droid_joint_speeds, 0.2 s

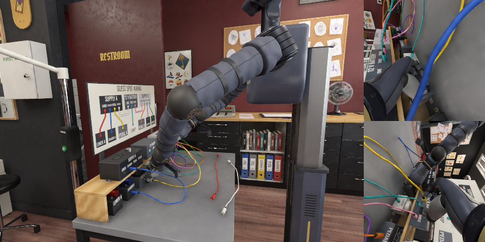R joints 44 39 -84 110 2 -31 -2, 496 -18 162, 74 5 -68, 1 100 9, 3, tips 17 33 107, 18 57 109, 7 44 65, -10 42 58, -21 41 52. L joints 60 33 -113 76 -9 -6 25, 566 121 20, 63 7 -77, 2 99 11, 2, tips 19 -34 106, 19 -58 108, 7 -45 63, -10 -43 56, -22 -42 51. Torso joints 853. Base. Camera 180 901 435, 26 -95 -16, -96 -26 -3

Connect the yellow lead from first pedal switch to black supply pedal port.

[-0.01, -0.01, 0.00, 0.01, -0.01, -0.02, 0.00, 1.00, 0.000, 0.000, 0.000, 0.000, 0.000, 0.000, 0.000, 0.000, 0.000, 0.000, 0.000, 0.000, 0.000, 0.000, 0.000, 0.00, 0.00, -0.03, 0.02, -0.40, -0.06, 0.38, 1.00, 0.000, 0.000, 0.000, 0.000, 0.000, 0.000, 0.000, 0.000, 0.000, 0.000, 0.000, 0.000, 0.000, 0.000, 0.000, 0.001, 0.000, 0.000, 0.00]
